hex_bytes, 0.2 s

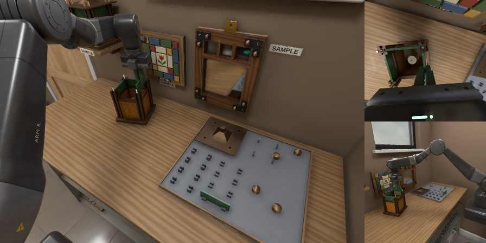R -191 400 733, 2 100 5, 98 -1 -21, 5. Base. Camera 596, -2 66 75, 100 3 0

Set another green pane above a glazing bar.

7ED7FD82C800800800FFF800800800
